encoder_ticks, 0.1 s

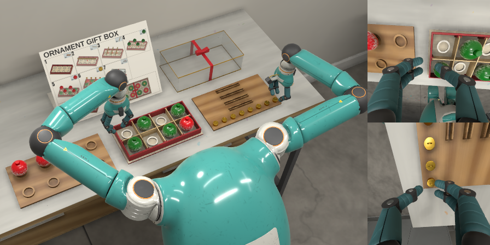R joints 131 124 -107 114 99 -83 16, 373 -501 50, 2 0 -100, 100 -1 2, 23, tips 0 -21 145, 12 20 146, -12 19 146. L joints 122 68 -72 113 -75 96 -17, 461 151 113, 0 4 -100, 0 -100 -4, 23, tips 0 21 146, 12 -19 147, -12 -19 146. Torso joints 361. Base. Camera -585 524 1543, 53 -33 -79, -47 -88 5
3541,3459,836,3346,3179,1099,2225,23,0,-21,145,12,20,146,-12,19,146,3432,2822,1225,3330,1196,3136,1854,23,0,21,146,12,-19,147,-12,-19,146,361,0,0,2048

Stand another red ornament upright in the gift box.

3541,3459,836,3346,3178,1099,2225,23,0,-21,145,12,20,146,-12,20,147,3410,2905,1225,3327,1190,3139,1766,24,0,21,146,12,-20,147,-12,-19,146,361,0,0,2048
